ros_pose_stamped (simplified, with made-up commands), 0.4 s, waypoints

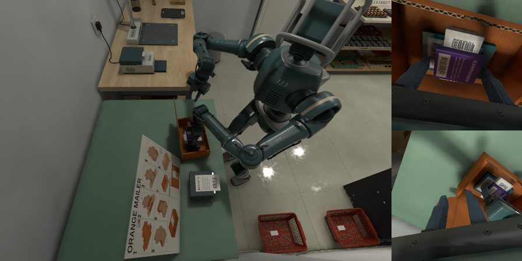R 420 -169 200, 25 -5 -97, -54 82 -18, 31. L 475 -27 51, 17 -3 -99, 20 98 0, 89. Base. Camera 680 445 901, -24 -49 -84, -93 36 5
right_pose: {position: {x: 0.4200, y: -0.1686, z: 0.2003}, orientation: {x: -0.294, y: 0.947, z: -0.062, w: 0.114}}
right_gripper: {position: 0.0310}
left_pose: {position: {x: 0.4748, y: -0.0268, z: 0.0512}, orientation: {x: 0.098, y: 0.991, z: -0.008, w: 0.086}}
left_gripper: {position: 0.0892}
base: {forward: 0.0000, left: 0.0000, turn_left: 0.000}

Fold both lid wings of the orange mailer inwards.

left_pose: {position: {x: 0.4772, y: -0.0097, z: 0.1274}, orientation: {x: 0.177, y: 0.980, z: -0.019, w: 0.093}}
left_gripper: {position: 0.0852}
base: {forward: 0.0000, left: -0.0001, turn_left: 0.000}
